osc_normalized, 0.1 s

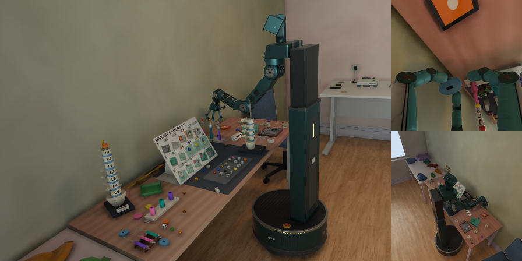R 637 3 98, 12 28 -95, -65 75 14, 42, tips 0 -28 136, 27 16 139, -24 14 137. Base. Camera -843 1730 841, 66 -68 -33, -74 -66 -12

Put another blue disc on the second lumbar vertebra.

[-0.004, 0.005, 0.046, 0.070, -0.014, -0.076, 0.64, 0.000, 0.000, 0.000, 0.000, 0.000, 0.000, 0.000, 0.000, 0.000, 0.000, 0.000, 0.000]
